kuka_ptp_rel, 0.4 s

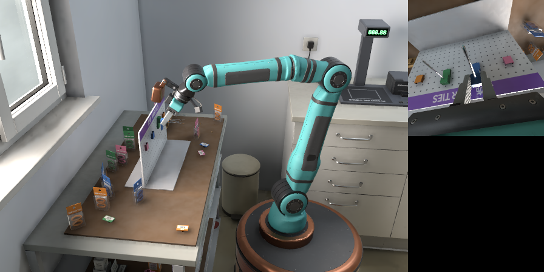R joints -23 -17 109 -11 56 21, 576 176 1061, 55 5 -83, -10 99 0, 21. Camera 76 1535 1768, 21 -85 -48, -97 -24 -1

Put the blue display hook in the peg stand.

PTP_REL {A1 1.46, A2 2.94, A3 -1.86, A4 1.32, A5 -1.46, A6 -1.54}
GRIP(0.4)
